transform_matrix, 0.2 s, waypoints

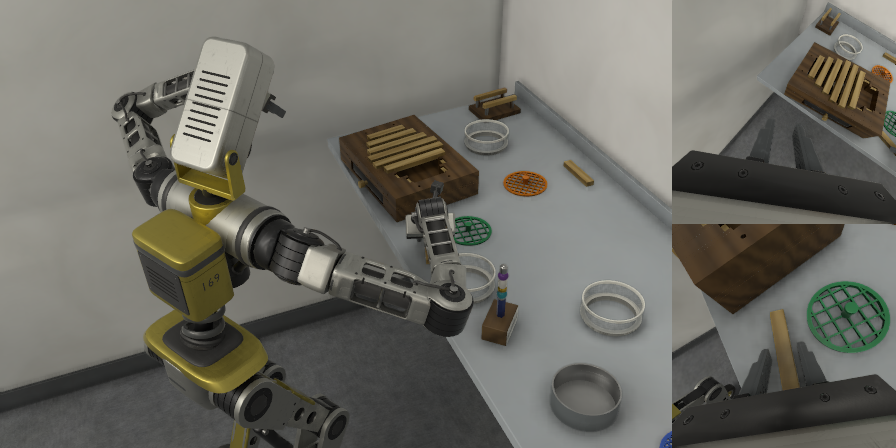R 477 -216 26, 46 38 -80, 64 -77 0, 37. L 442 240 250, 67 -6 -74, -9 -100 0, 26. Base. Camera -667 -1070 1174, 55 57 -61, 67 -74 -8
right matrix: 0.614 0.640 0.462 0.477 0.512 -0.768 0.384 -0.216 0.601 0.001 -0.799 0.026; gripper: 0.037
left matrix: 0.739 -0.094 0.667 0.442 -0.069 -0.996 -0.064 0.240 0.670 0.001 -0.742 0.250; gripper: 0.026
base: 0.000 0.000 0.000

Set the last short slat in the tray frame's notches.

right matrix: 0.613 0.641 0.462 0.477 0.512 -0.768 0.386 -0.216 0.602 0.000 -0.798 0.026; gripper: 0.000
